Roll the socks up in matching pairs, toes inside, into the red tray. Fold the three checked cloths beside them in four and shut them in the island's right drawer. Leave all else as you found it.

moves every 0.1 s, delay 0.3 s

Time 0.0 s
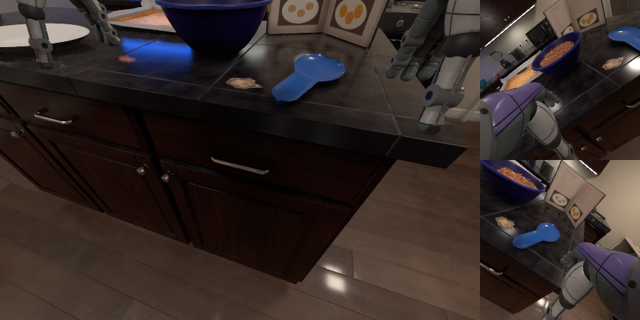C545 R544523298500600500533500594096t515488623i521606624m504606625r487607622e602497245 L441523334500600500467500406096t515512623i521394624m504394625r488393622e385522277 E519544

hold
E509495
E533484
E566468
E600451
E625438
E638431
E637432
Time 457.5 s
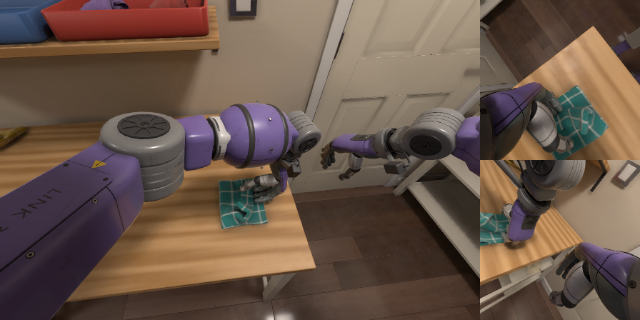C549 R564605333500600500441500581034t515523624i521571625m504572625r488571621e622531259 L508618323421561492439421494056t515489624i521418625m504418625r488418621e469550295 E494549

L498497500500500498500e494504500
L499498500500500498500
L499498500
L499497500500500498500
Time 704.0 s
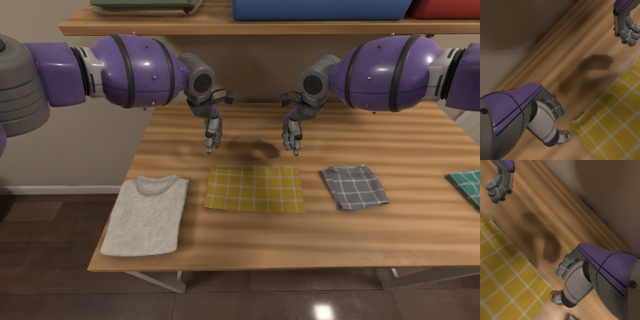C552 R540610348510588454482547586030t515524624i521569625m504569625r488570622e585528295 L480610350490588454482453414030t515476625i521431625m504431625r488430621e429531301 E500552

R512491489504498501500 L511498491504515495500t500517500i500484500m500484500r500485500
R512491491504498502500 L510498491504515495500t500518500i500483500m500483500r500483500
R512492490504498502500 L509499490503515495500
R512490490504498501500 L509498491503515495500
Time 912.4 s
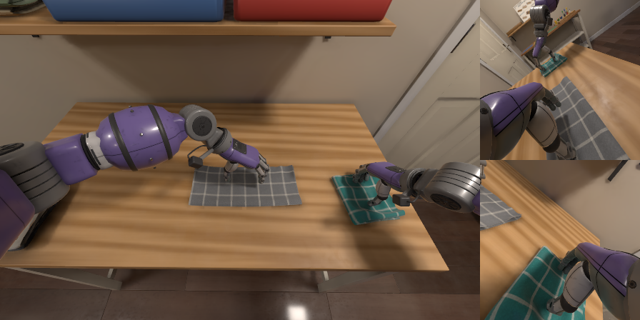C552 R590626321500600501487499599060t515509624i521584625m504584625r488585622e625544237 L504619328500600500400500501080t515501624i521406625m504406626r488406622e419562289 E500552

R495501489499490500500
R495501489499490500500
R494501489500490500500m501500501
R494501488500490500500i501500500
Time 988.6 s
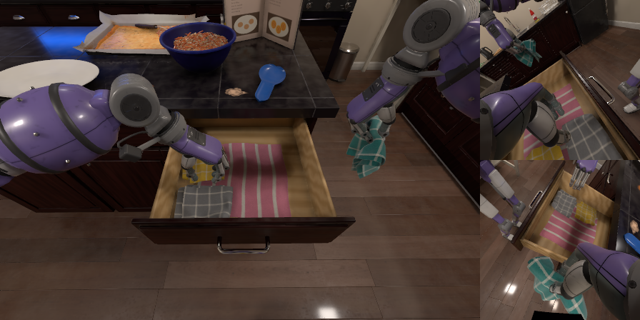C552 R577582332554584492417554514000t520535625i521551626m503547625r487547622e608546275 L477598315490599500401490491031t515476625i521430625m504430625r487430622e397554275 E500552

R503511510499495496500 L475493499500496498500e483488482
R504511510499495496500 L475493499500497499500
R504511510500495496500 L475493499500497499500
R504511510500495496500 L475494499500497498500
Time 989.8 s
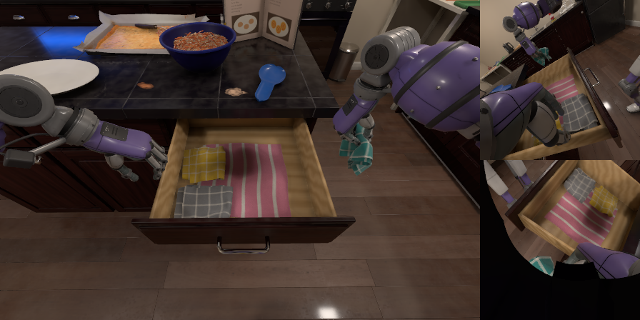C552 R580596342565576499424565501000t519535625i521550626m503547625r487547622e600550281 L444592312497600500403497476031t515476625i521430625m504430625r487430622e379541250 E500552

R498510503 L471500495500496499500
R499510504500499499500 L472500495500496499500
R499511503500499498500 L472501495500496499500
R499510503 L474500496501496499500
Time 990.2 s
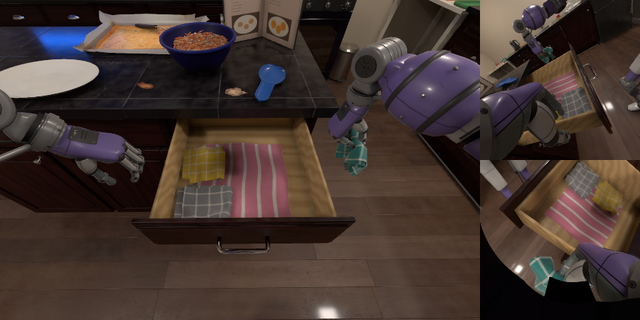C552 R580600343567575500425567501000t519535625i521550626m503547625r487547622e598552282 L433592309499600500404499471031t515476625i521430625m504430625r487430622e376536241 E500552

R498506502 L483500497
L493500499500499500500
R500500500
hold
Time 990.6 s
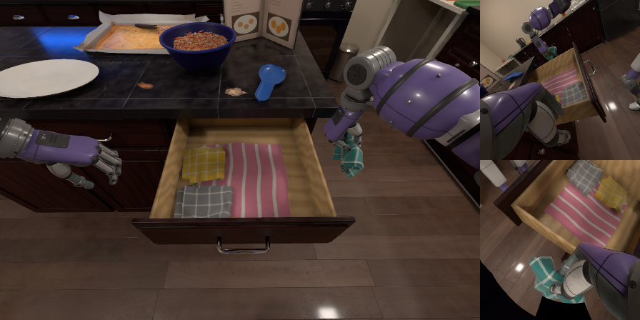C552 R579604345568573500427568500000t519535625i521550626m503547625r487547622e597553283 L423592308500600501406501466031t515476625i521430625m504430625r487430622e375531234 E500552

hold
hold
hold
hold
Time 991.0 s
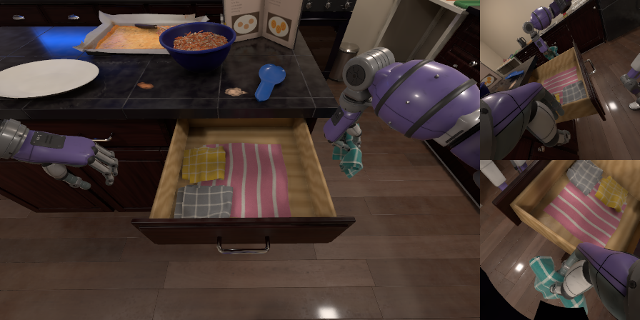C552 R579604345568573500427568500000t519535625i521550626m503547625r487547622e597553283 L422592308500600500406500466031t515476625i521430625m504430625r487430622e375531234 E500552

hold
hold
hold
R493501500
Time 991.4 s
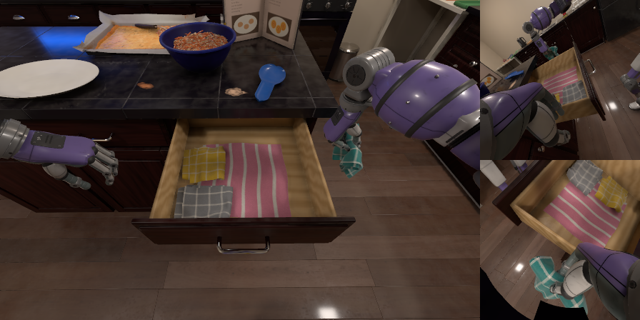C552 R579604344568573500427568500000t519535625i521550626m503547625r487547622e597553283 L422592308500600500406500466031t515476625i521430625m504430625r487430622e375531234 E500552

R486502500
R482503500
R482503500
R482503500
R483503500
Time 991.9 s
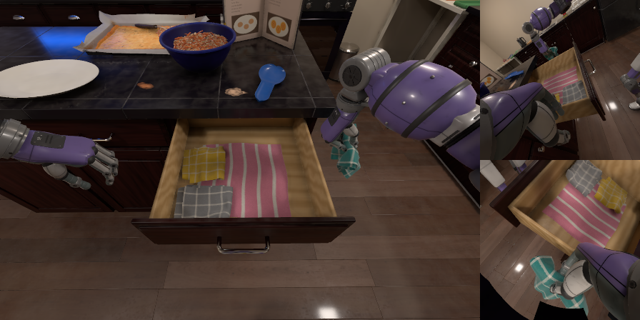C552 R576604344568573500427568500000t519535625i521550626m503547625r487547622e595554284 L422592308500600500406500466031t515476625i521430625m504430625r487430622e375531234 E500552

R483503500
R483503500
R483502500
R483501500
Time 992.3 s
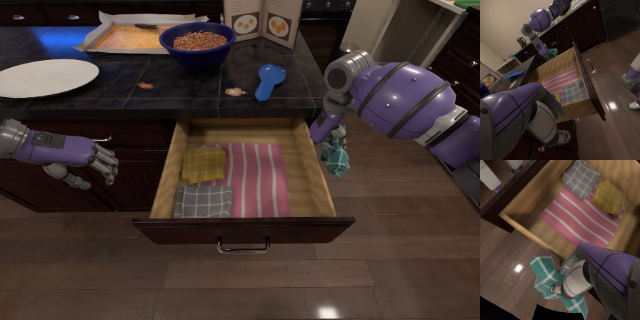C552 R568606345568573500427568500000t519535625i521550626m503547625r487547622e591556286 L422592308500600500406500466031t515476625i521430625m504430625r487430622e375531234 E500552

R483501500
R483500500e491498506
R483500500
R483501500
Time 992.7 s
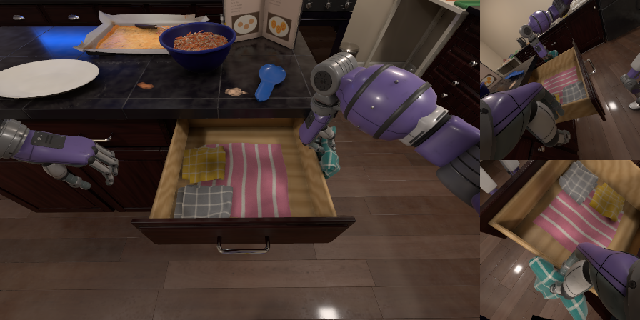C552 R561606345568573500427568500000t519535625i521550626m503547625r487547622e587557289 L422592308500600500406500466031t515476625i521430625m504430625r487430622e375531234 E500552

R483504500
R483506500
R483506500
R484507500
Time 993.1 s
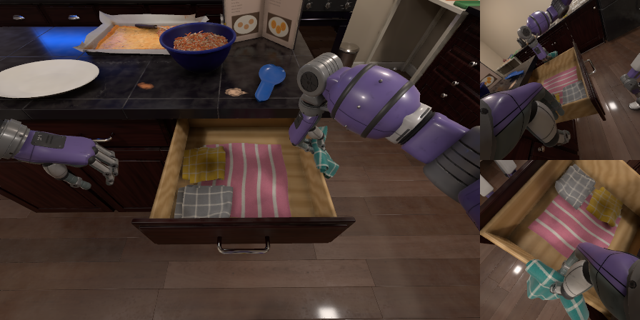C552 R554607345568573500427568500000t519535625i521550626m503547625r487547622e583557291 L422592308500600500406500466031t515476625i521430625m504430625r487430622e375531234 E500552

R486510500
R489513500
R489514500
R489514500
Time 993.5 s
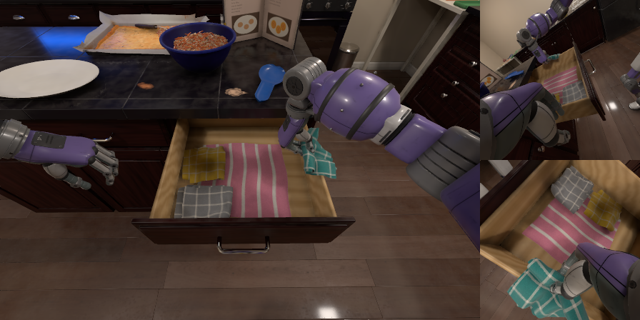C552 R547610345568573500427568500000t519535625i521550626m503547625r487547622e578559292 L422592308500600500406500466031t515476625i521430625m504430625r487430622e375531234 E500552

R490514500
R490513500
R494508500
hold
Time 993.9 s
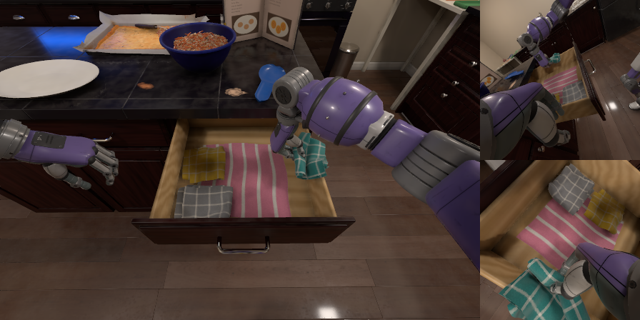C552 R543616345568573500427568500000t519535625i521550626m503547625r487547622e574561293 L423592308500600500406500466031t515476625i521430625m504430625r487430622e375531234 E500552

hold
hold
R500500500
R498503500
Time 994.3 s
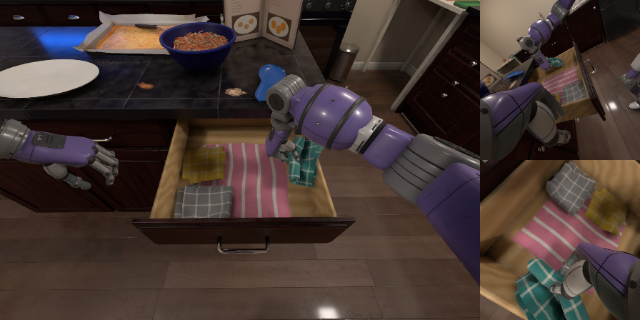C552 R540619345568573500427568500000t519535625i521550626m503547625r487547622e573562293 L423592308500600500406500466031t515476625i521430625m504430625r487430622e375531234 E500552

R495509500
R492514500
R491515500
R491514500
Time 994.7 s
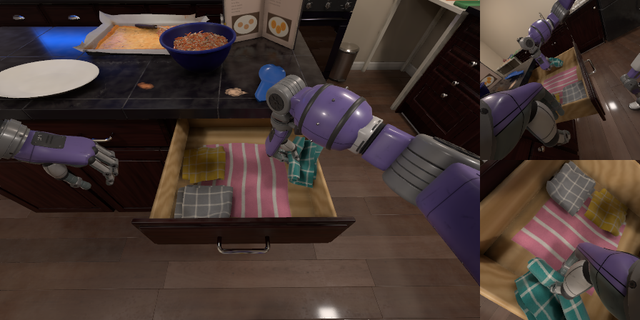C552 R540619345568573500427568500000t519535625i521550626m503547625r487547622e572563293 L422592308500600500406500466031t515476625i521430625m504430625r487430622e375531234 E500552

R491514500
R490515500
R488514500
R486513500
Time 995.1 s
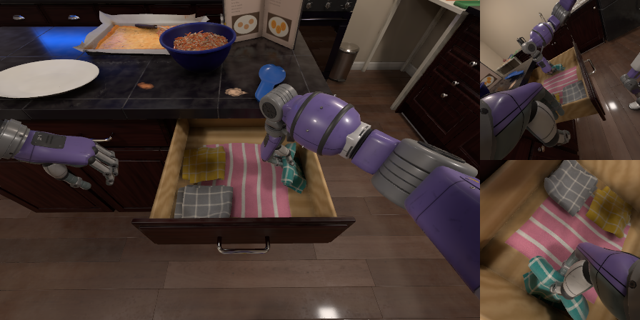C552 R536626345568573500427568500000t519535625i521550626m503547625r487547622e568565293 L422592308500600500406500466031t515476625i521430625m504430625r487430622e375531234 E500552

R485512499
R485509500
R485506500
R485503500
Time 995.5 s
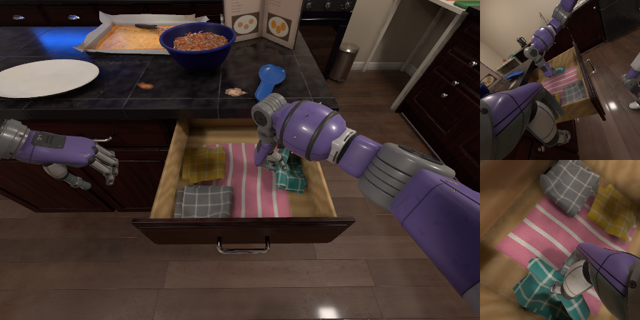C552 R531631345568573500427568500000t519535625i521550626m503547625r487547622e562567293 L422592308500600500406500466031t515476625i521430625m504430625r487430622e375531234 E500552

R485502500
R485501500
R483501500500500501500
R487501500
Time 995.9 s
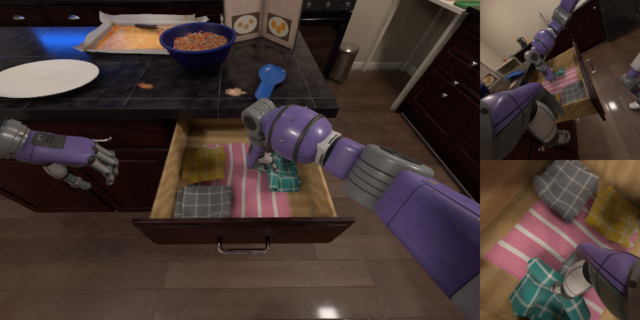C552 R525634344568573500427568500000t519535625i521550626m503547625r487547622e556568294 L422592308500600500406500466031t515476625i521430625m504430625r487430622e375531234 E500552

R493500500
hold
hold
R500500500500500501500
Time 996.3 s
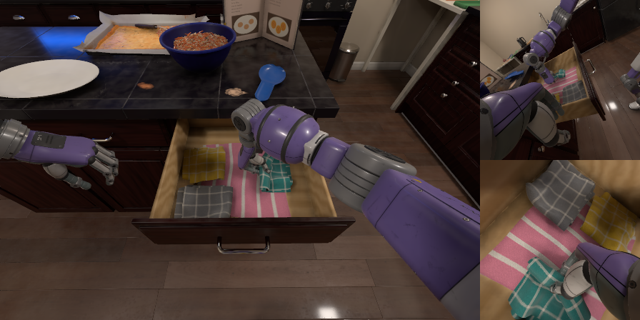C552 R519634344568574500426568500000t519535625i521550626m503547625r487547622e552568294 L423592308500600500406500466031t515476625i521430625m504430625r487430622e375531234 E500552

hold
hold
R500499500500500502500t499528488i498484493m502496497r500503500
R500498500500500504500t497510495i500502499m500510500r499511501
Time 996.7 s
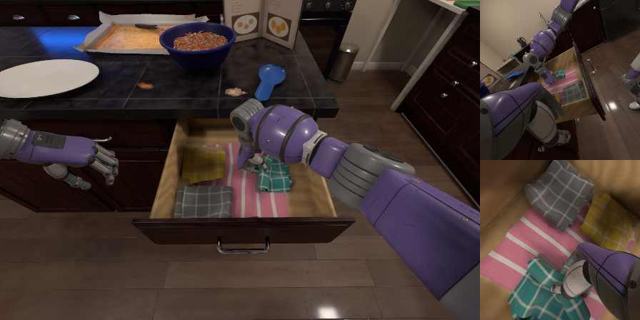C552 R519634344567574500426567500000t519535625i521550626m503547625r487547622e552568294 L423592308500600500406500466031t515476625i521430625m504430625r487430622e375531234 E500552

R501498500500500507500t496488499i500520500m500525502r499522502
R500499500500500510500t496479500i500524500m501525501r500524501
R500500500500500513500t498478501i499518499m501517500r501515499e520503496
R499500500500500514500t500489500i500511499m501509499r501508498
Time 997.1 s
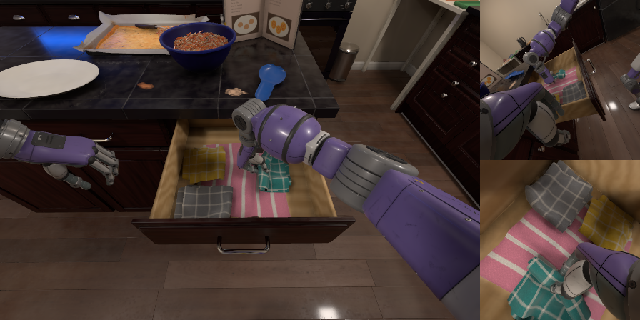C552 R519634345564577500423564500002t518537624i521554626m503554625r487555622e555568293 L423592308500600500406500466031t515476625i521430625m504430625r487430622e375531234 E500552

R499500500500500514500t500497500i500505500m500504500r500505499
R497501500500500515500
R497501500500500514500r500502500
R497501500500500513500
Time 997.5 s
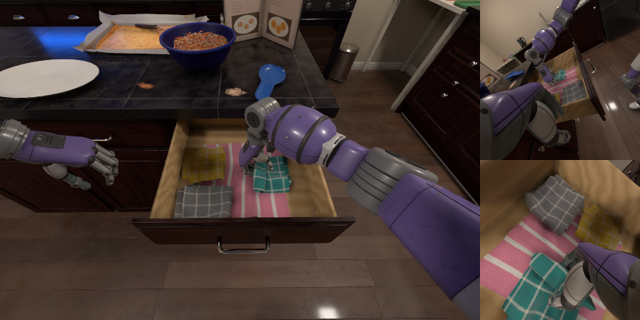C552 R518634344549587500413549500046t515516624i521577625m504577625r487575622e562570291 L422592308500600500406500466031t515476625i521430625m504430625r487430622e375531234 E500552

R495501500500500512500i500499500
R494501500500500511500
R492501500500500510500
R491500500500500508500
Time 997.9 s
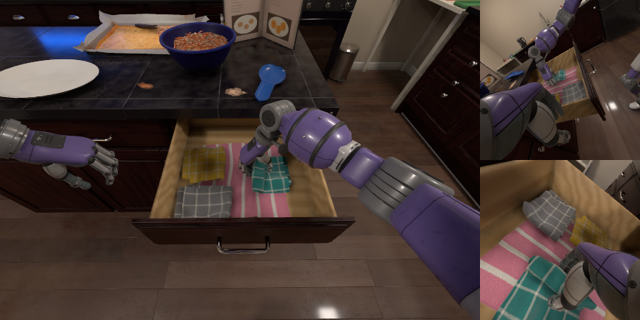C552 R516634345531595500405531500048t515515625i521578626m504578626r487578622e567573288 L422592308500600500406500466031t515476625i521430625m504430625r487430622e375531234 E500552

R489500500500500506500
R487500500500500505500
R486500500500500504500
R486500500500500503500
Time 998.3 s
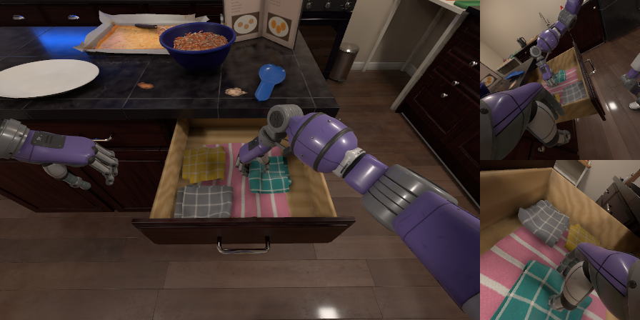C552 R512635344518598500402518500048t515515625i521578626m504578626r487578622e567575287 L422592308500600500406500466031t515476625i521430625m504430625r487430622e375531234 E500552

R486499500500500503500
R486498500
R488495500500500502500
R489490500500500502500
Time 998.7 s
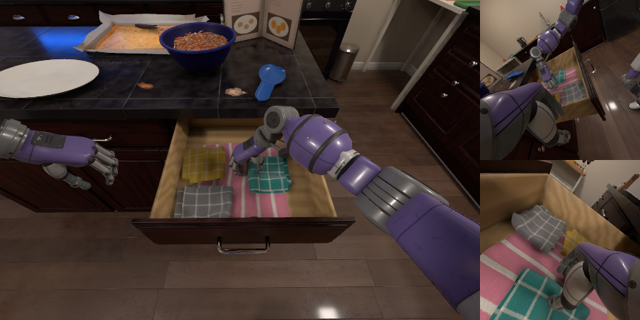C552 R506635345512599500401512500048t515515625i521578626m504578626r487578622e564576287 L422592308500600500406500466031t515476625i521430625m504430625r487430622e375531234 E500552

R492481500500500503500
R495473500
R500465500500500501500
R502463500
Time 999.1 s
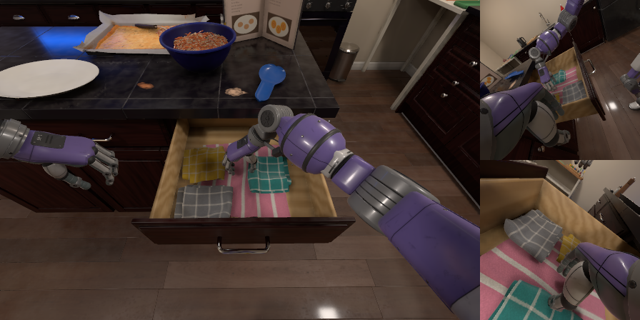C552 R501632344509600500400509500048t515515625i521578626m504578626r487578622e562575288 L423592308500600500406500466031t515476625i521430625m504430625r487430622e375531234 E500552

R502475500
hold
R500499500
hold
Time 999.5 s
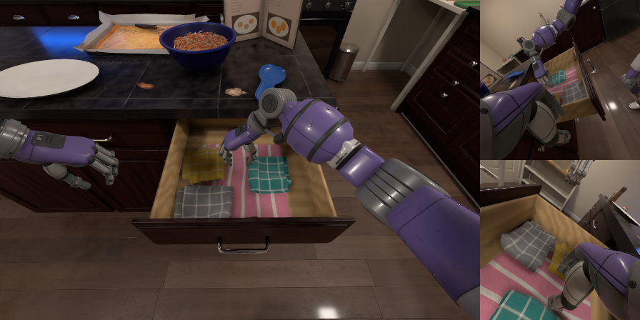C552 R501618345508600501400508500048t515515625i521578626m504578626r487578622e565572290 L422592308500600500406500466031t515476625i521430625m504430625r487430622e375531234 E500552

R500500500
hold
R504497499e506497500
R511491497e514496499
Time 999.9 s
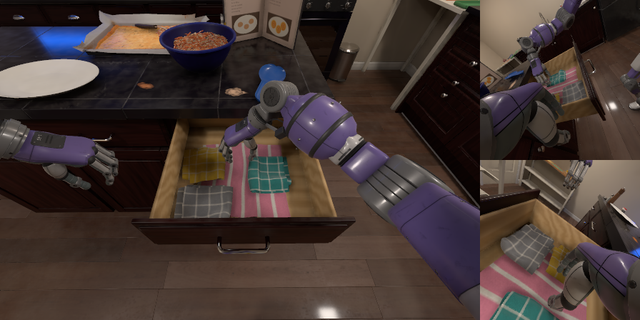C552 R501617344508600500400508500048t515515625i521578626m504578626r487578622e565571290 L422592308500600500406500466031t515476625i521430625m504430625r487430622e375531234 E500552

R518486496e519495497
R520484495
R519484495
R519485495
R522487496
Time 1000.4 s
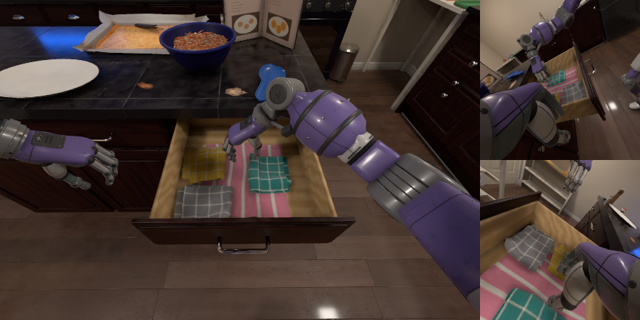C552 R506613343508600500400508500048t515515625i521578626m504578626r487578622e572570289 L422592308500600500406500466031t515476625i521430625m504430625r487430622e374531234 E500552

R526491497
R529494497
R529495497
R529496497
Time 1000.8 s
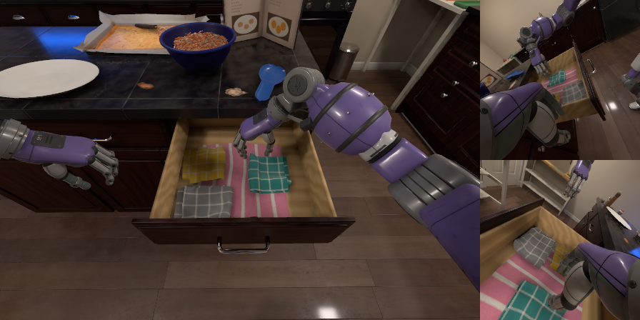C552 R514607341507600501400507500048t515515625i521578626m504578626r487578622e580568286 L423592308500600500406500466031t515476625i521430625m504430625r487430622e375531234 E500552

R529496497
R530495497
R530495497
R531495497
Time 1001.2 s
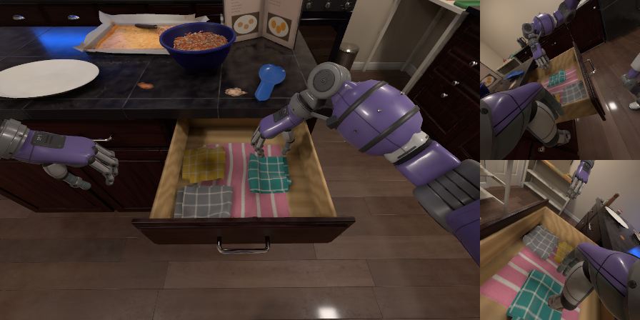C552 R527605340507600500400507500048t515515625i521577626m504578626r487578622e588567283 L423592308500600500406500466031t515476625i521430625m504430625r487430622e375531234 E500552

R530495497
R530495498
R529496497
R523496498
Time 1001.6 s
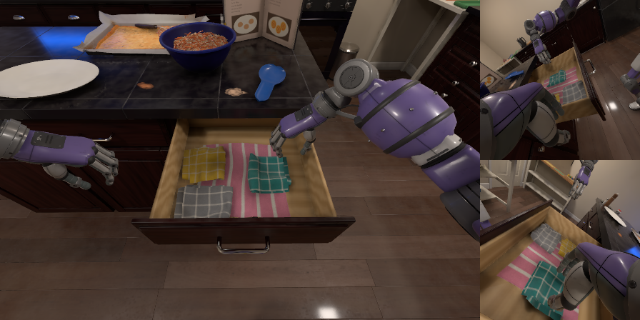C552 R539602339507600500400507500048t515515625i521577626m504578626r487578622e595565278 L422592308500600500406500466031t515476625i521430625m504430625r487430622e375531234 E500552

R512498499
hold
hold
hold
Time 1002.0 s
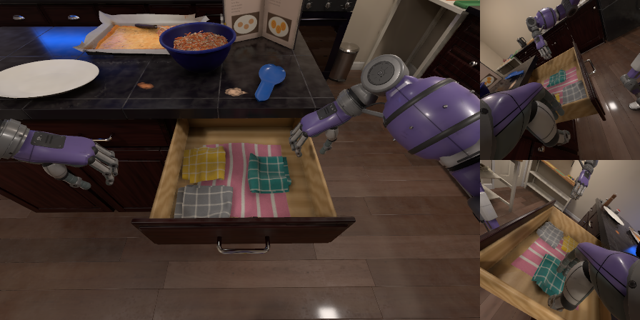C552 R550601338507600500400507500048t515515625i521577626m504578626r487578622e599563275 L422592308500600500406500466031t515476625i521430625m504430625r487430622e374531234 E500552

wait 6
Le501501500
Le501501500
Le501501500
Le501501500
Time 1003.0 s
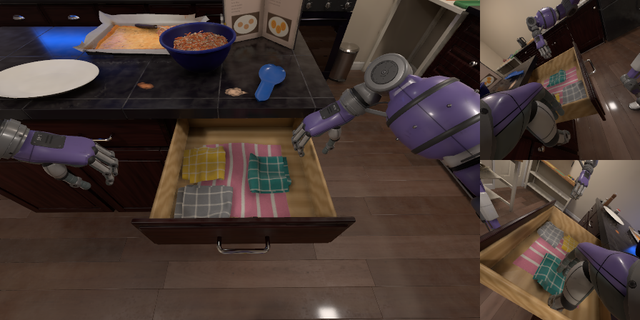C552 R550601338508600500400508500048t515515625i521577626m504578626r487578622e599563275 L422592308500600500406500466031t515476625i521430625m504430625r487430622e375531234 E500552

Re501497500 Le500511498
Le501516498
L500502499e501522495
Le502529494
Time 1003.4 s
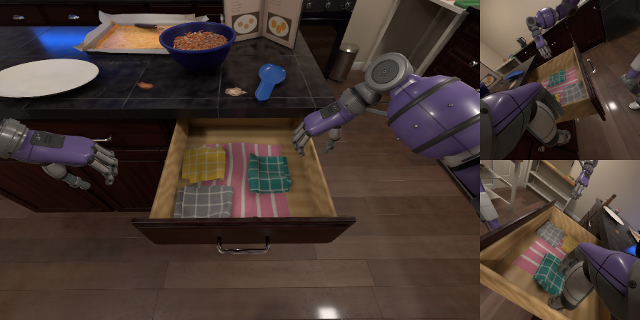C552 R550600338508600500400508500048t515515625i521577626m504578626r487578622e599563275 L423591307500600500406500466031t515476625i521430625m504430625r487430622e375531234 E500552

R501499499 L496503496t500494500i500505500m500505500r500505500e503529492
R505496499500501501500 L494505491500498499500e501516485
R508495498 L493506487501497499500t500494500i500505500m500505500r500505500e501511481
R510495498500501500500 L492508485501497498500t500495500i500505500m500505500r500505500e504521477
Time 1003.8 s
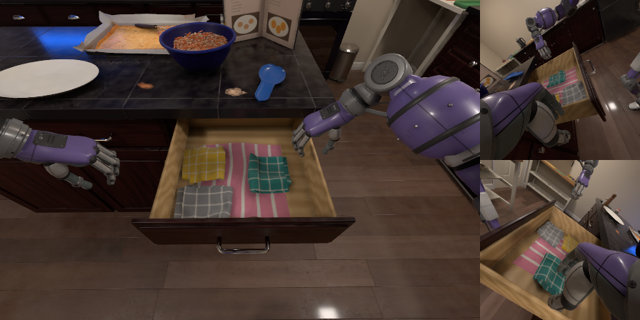C552 R550601338508600500400508500048t515515625i521577626m504578626r487578622e599563275 L423592307500600500406500466030t515476625i521431625m504431625r487430622e375541232 E500552

R511493498500502500500 L490510482501496498500t500495500i500505500m500505500r500505500
R513491498500503501500 L488512479501496498500t500495500i500505500m500505500r500505500
R515491497 L487514475501495498500t500495500i500505500m500505500r500505500
R515491496500502500500 L487514475501495498500t500495500i500505500m500505500r500505500
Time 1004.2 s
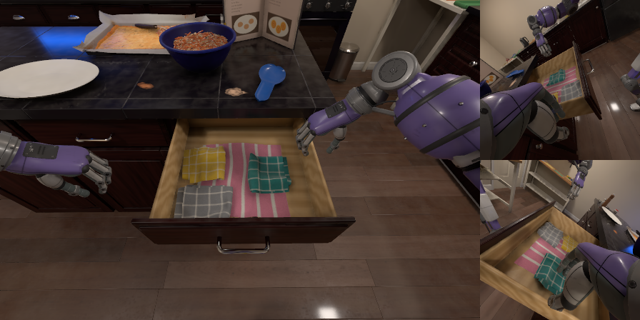C552 R553599337507600500400507501048t515515625i521577626m504578626r487578622e602561274 L420595302503600502407503462015t515468625i521438626m504438625r487437622e377551223 E500552

R516491497500502500500 L487514476500495497500t500495500i500506500m500505500r500505500
R516491497500503501500 L490514477501495497500t500495500i500506500m500505500r500505500
R518492496500504501500 L498516479503493496500t500496499i500503499m500502499r500504500
R520492495500504500500 L507518480504491494500t501487495i499508497m500504498
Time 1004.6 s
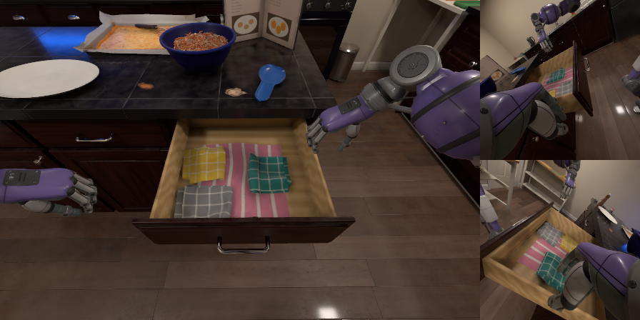C552 R560595336506600500400506505048t515515625i521577626m504578626r487578622e605559271 L414601292506600504411507456003t515462625i521444626m504444626r487444622e384562209 E500552

R521491494500505500500 L511519481505490493500t502477490i499513494m500507497
R520491494500505501500 L512519481505489493500
R521491494500505501500 L512520480505489493500t502489496i499508497m501502499
R521491494500504501500 L512520481505490493500t500500499i498502499m501499500
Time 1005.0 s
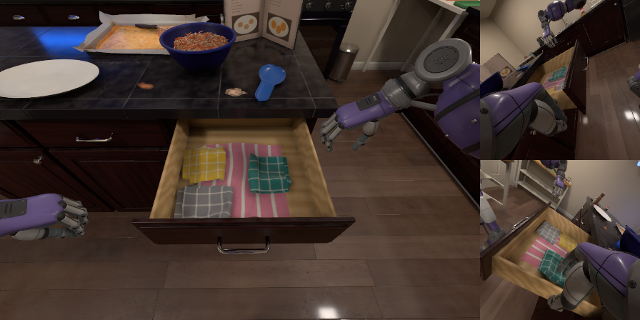C552 R567592334505600500401505510048t515515625i521577626m504578626r487578622e610557266 L415608284513599509417516447000t515456623i521448625m504449624r487448622e394571195 E500552

R522491494500505500500 L512520481506490493500t500501500
R520492494500505500500 L514519483506489493500i500502499
R518493494500504501500 L521517490505489494500
R515495494500504501500 L528513498504490496500
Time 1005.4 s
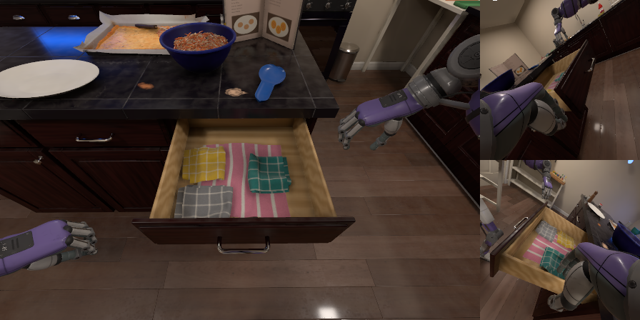C552 R576588332504600500402504517048t515515625i521577626m504578626r487578622e614554261 L420616276520596519428528436000t515456623i521447626m504449624r487449622e409577181 E500552

R514496495500504501500 L531511502505490497500
R513495494500504501500 L532511502505490496500e536506487
R514496493500503501500 L531511502505490496500t500498499e526499487
R514495494500503501500 L532511502505490496500e518493486
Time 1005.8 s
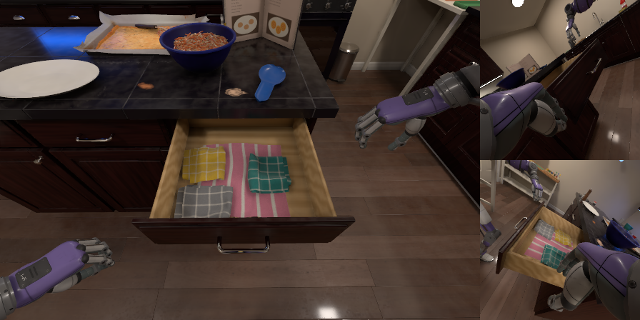C552 R583585329503600500403503524048t515515625i521577626m504578626r487578622e618551256 L429622273524592530441538429000t515457624i522447625m504449624r487449622e426581174 E500552

R513495495500503501500 L531510502505490497500i499503499e514491487
R513496494500504501500 L532510503505490497500t500497499e513492489
R511497494500503501500 L530507506505488497500e512495493
R510496494500503500500 L531505510505486497500e514499496
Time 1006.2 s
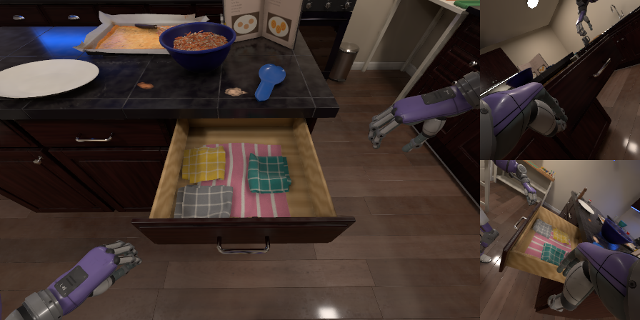C552 R589583326501600500404501528048t515515625i521577626m504578626r487578622e620549252 L443627274524588540455547424000t515457623i522447625m504449624r487449622e435579168 E500552

R509497494500502500500 L531503513506486498500e515503499
R508497495500502500500 L528502513506487498500e515505501
R505499497 L516501508e509504502
L506500503e503502501
